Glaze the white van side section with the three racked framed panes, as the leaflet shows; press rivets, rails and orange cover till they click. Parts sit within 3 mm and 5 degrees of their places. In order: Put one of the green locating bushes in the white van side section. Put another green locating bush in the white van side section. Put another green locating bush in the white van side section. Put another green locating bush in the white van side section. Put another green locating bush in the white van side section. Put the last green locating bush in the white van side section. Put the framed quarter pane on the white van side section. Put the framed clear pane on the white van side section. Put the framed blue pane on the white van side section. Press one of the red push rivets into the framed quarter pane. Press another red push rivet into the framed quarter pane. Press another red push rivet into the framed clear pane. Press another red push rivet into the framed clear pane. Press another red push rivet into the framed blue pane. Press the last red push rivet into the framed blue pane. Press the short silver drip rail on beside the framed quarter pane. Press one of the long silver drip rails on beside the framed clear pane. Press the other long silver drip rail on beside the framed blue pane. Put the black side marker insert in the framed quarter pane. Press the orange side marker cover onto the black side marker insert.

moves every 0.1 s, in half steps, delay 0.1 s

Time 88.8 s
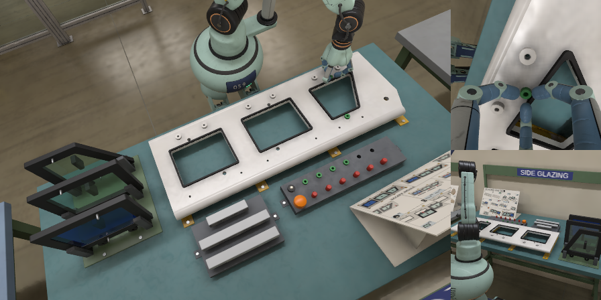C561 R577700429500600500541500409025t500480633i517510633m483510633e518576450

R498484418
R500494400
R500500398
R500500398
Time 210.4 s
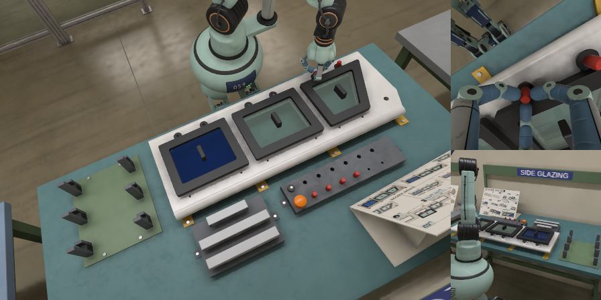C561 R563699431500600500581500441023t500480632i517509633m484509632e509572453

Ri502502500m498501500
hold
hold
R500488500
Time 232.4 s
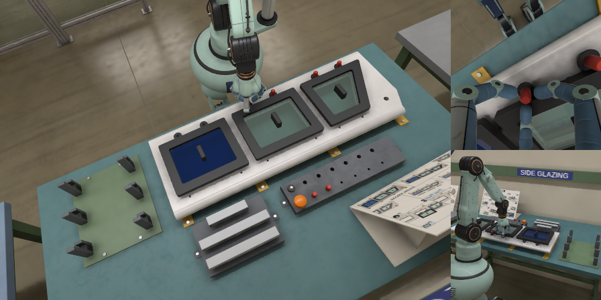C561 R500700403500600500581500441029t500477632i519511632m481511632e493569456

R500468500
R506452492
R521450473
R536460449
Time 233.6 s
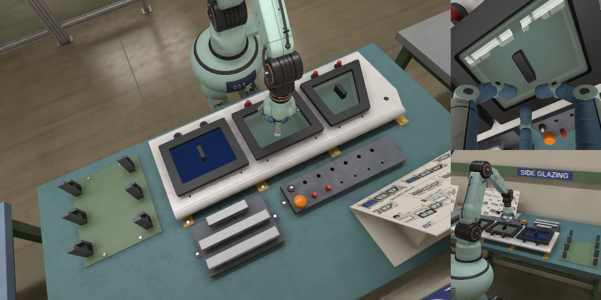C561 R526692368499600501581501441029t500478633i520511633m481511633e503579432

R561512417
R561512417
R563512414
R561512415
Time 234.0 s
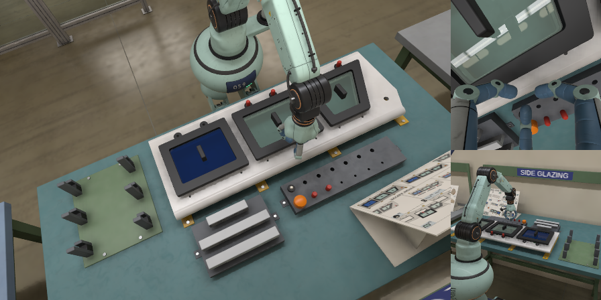C561 R539694350499600501581501441029t500478633i520511633m481511633e511591418

R561512417
R562514419
R558518421
R547528436
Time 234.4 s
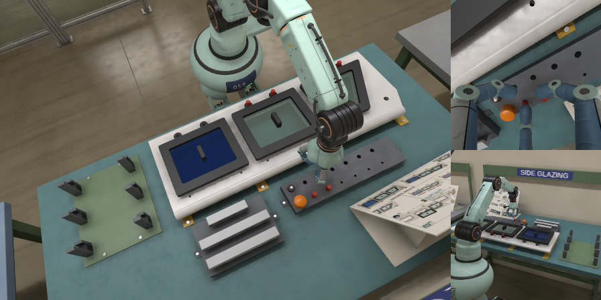C561 R553697332499600501581501441029t500478633i520511633m481511633e519610404

R530544460
R516550480
R506546492
R502536498
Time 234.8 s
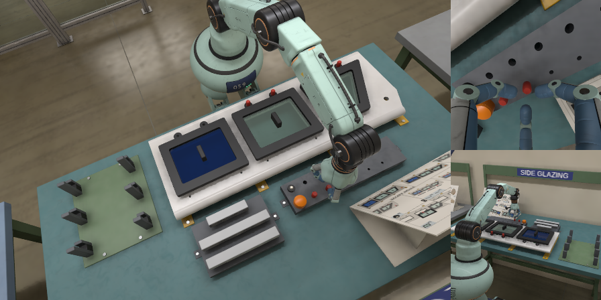C561 R559706324499600501581501441029t500478633i520511633m481511633e522621399

R500518500
R498504500
hold
hold
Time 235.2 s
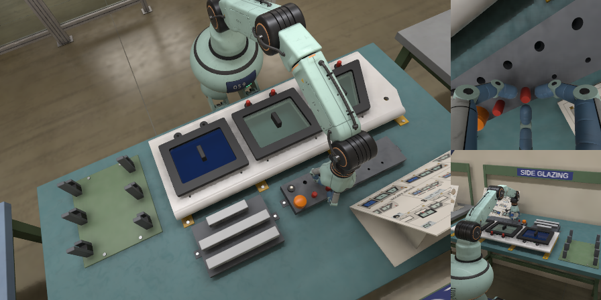C561 R558709324500600500581500441029t500478633i520511633m481511633e522622399

Rt500506500i495497500m505497500
hold
hold
Rt500504500i495497500m505497500
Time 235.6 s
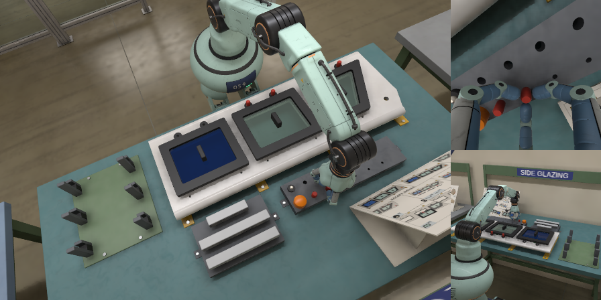C561 R558709324500600500581500441019t500483632i515509633m485509633e522622399

Rt500503500i495497500m505497500
Rt500504500i495497500m505497500
Rt500500499i498499498m502499498
Rt500504497i493496495m507496495
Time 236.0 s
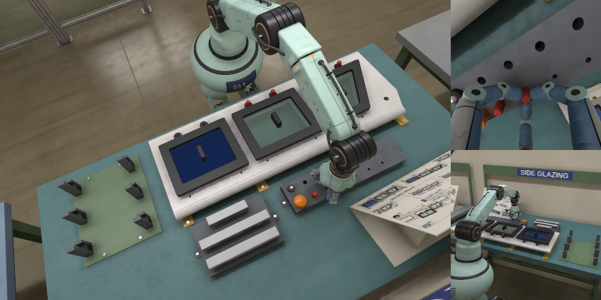C561 R558709324500600500581500441013t500486633i513507634m488507634e522621399

Rt500507494i489493490m511494490
Rt500509494i487492490m513493490
Ri487493490
hold
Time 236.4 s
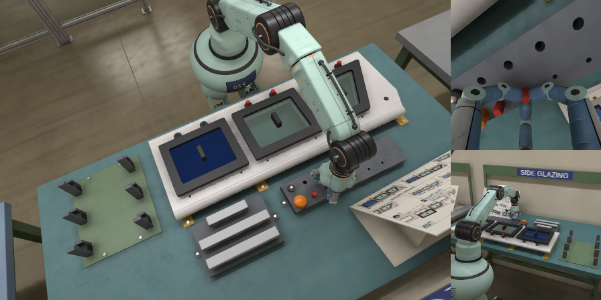C561 R558709324500600500581500441011t500486632i512506632m489506632e522622399

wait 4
R500492500
R500474500
R499452504
R493436516
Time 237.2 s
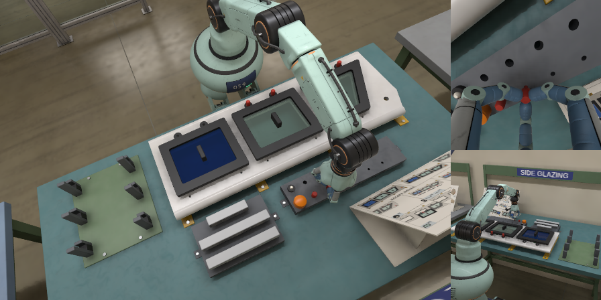C561 R558704324500600500581500441011t500486632i512506632m489506632e522619400

R480426531
R461428544
R442440552
R422464554
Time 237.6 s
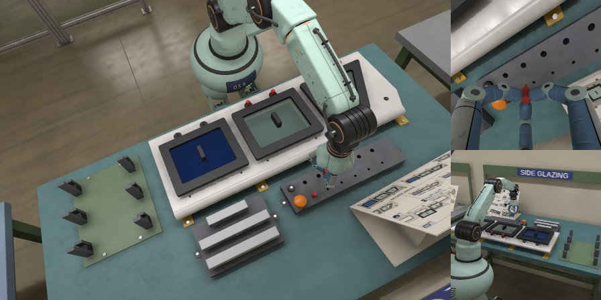C561 R551689333500600500581500441011t500486632i512506632m489506632e516602409

R407484554
R403494551
R401494551
R403494552
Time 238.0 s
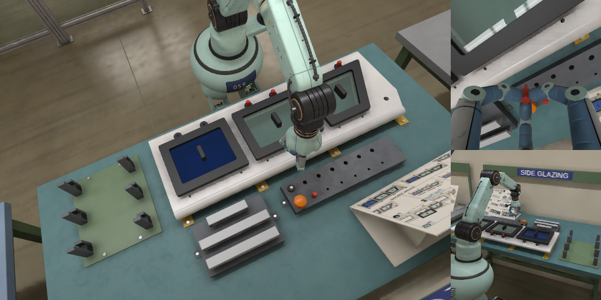C561 R530687344500600500581499441011t500486632i512506632m489506632e506588420

R403494552
R403496551
R403496551
R403494551
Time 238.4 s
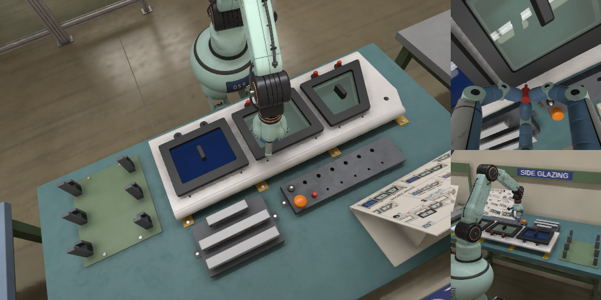C561 R509686355501600500581499441011t500486632i512506632m489506632e497579430

R403494552
R403494551
R403494551
R403494551
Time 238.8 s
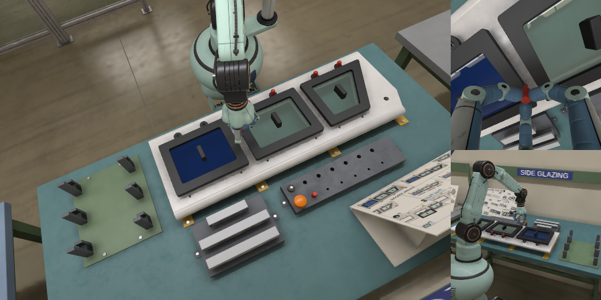C561 R488685367501600500581499441011t500486632i512506632m489506632e492574439

R401496553
R403496552
R411504549
R428522545
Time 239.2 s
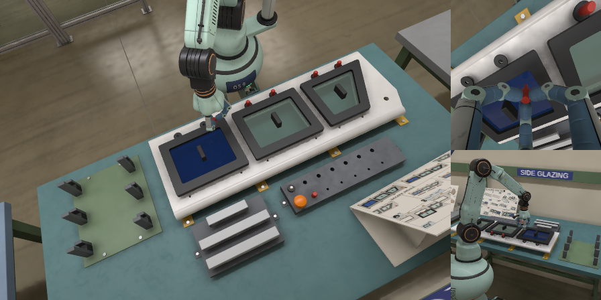C561 R468684378501600500581499441011t500486632i512506632m489506632e488571446

R450538540
R472544529
R486536520
R494518508
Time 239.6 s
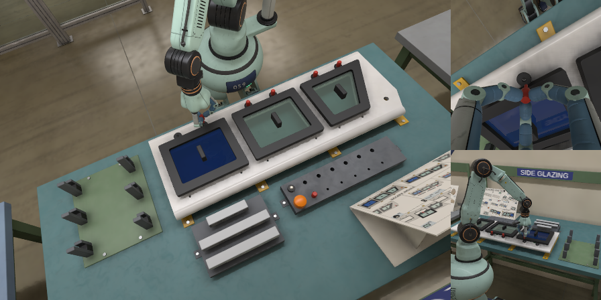C561 R460692385501600500581500441011t500486632i512506632m489506632e486572444

R498506502
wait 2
Rt500511493i484491487m515491488
R500506498t500512491i482490485m517490486
R500510498
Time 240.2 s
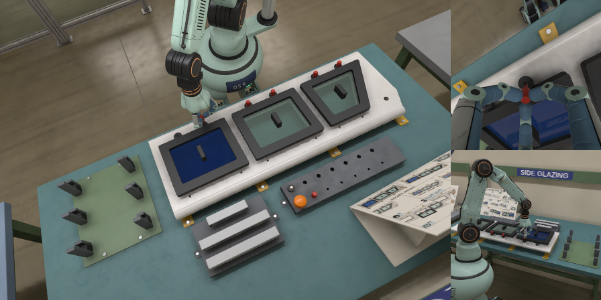C561 R460693385500600500581500441011t500486632i512506632m489506632e486572443

R500512498
R500510500
R500510500
R500510500
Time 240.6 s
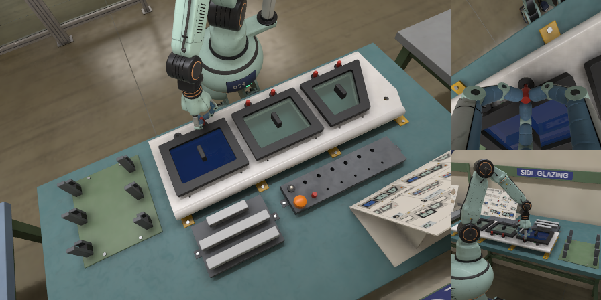C561 R460696385500600501581500441011t500486631i512506632m489506632e485573442

R500508500
hold
hold
R500512500
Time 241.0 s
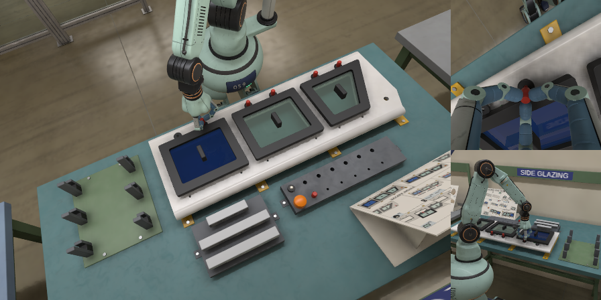C561 R460697385500600500581500441011t500486631i512506632m489506632e485573441

R500522500
R500526500
R500524500
hold
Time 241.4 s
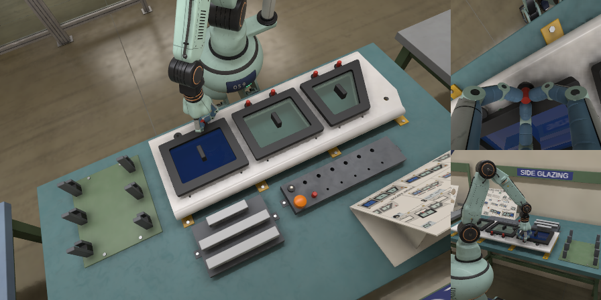C561 R460700385500600500581500441011t500486631i512507631m489506631e484574439

R498516500
R498506500
R498496500
R498494500
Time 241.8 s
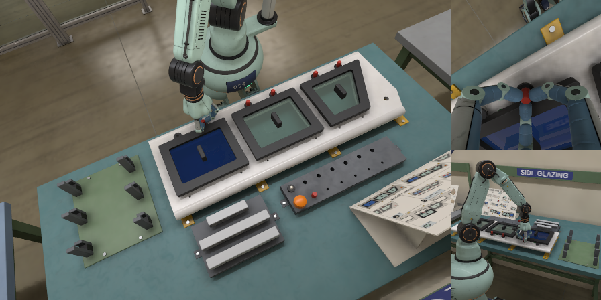C561 R460700385500600500581500441011t500486631i512506632m489506631e484574439

Ri482490485m518490485
hold
hold
R500500500
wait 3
Rt500508495i488493491m511494491
Rt500501499i498499499m502499499
Rt500498500i501501500m499501500
Rt500496500i503502500m497502500
Rt500492501i507504500m492504500
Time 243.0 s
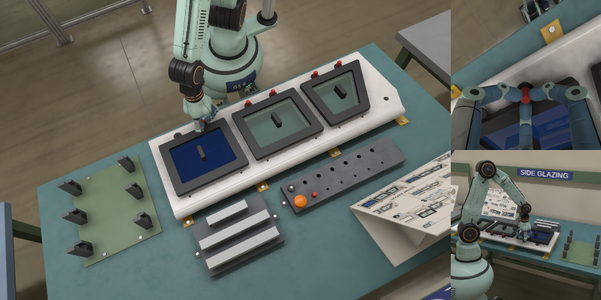C561 R460700385500600500581500441014t500485631i513507633m488507632e484574439

Rt500492501i507504500m491505500
Rt500496500i505503500m494503500
Rt500499500
R500492500
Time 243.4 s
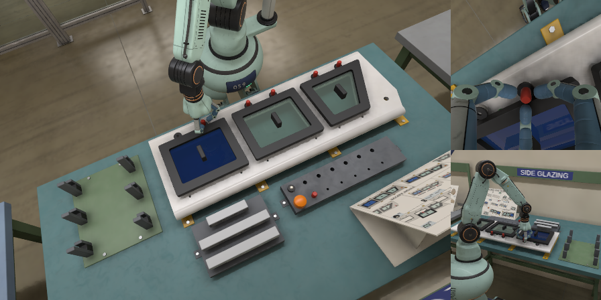C561 R460700385500600500581500441029t500477632i520511632m480511632e484574439

R500468500m500500501
R509450494
R528448479
R549460462
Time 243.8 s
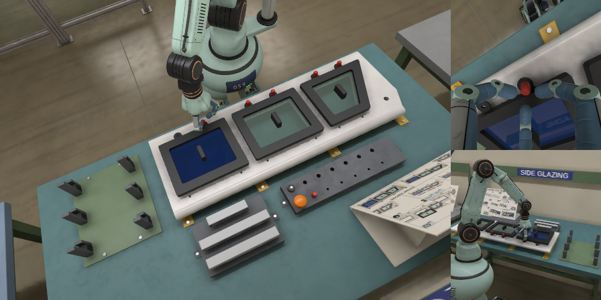C561 R462692384500600500581500441030t500477632i520511632m480511633e487572445

R566484448
R579502439
R584510436
R584510436
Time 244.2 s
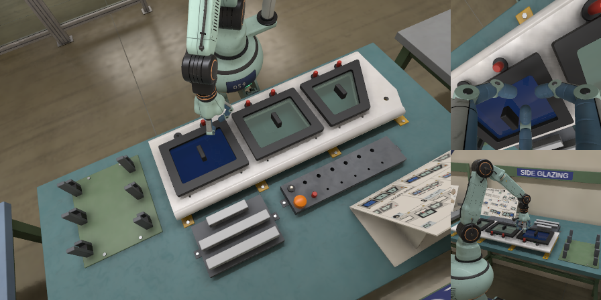C561 R476689373499600501581501441030t500478632i520511632m480511633e490574439

R584510436
R584512436
R583512438
R583510438
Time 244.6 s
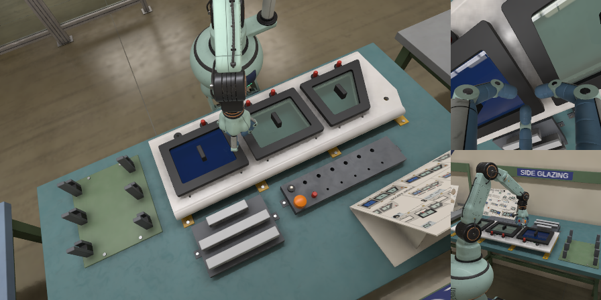C561 R494691359499600501581501441030t500478632i520511632m480511633e494580428

R584510436
R582510436
R582510436
R584510436
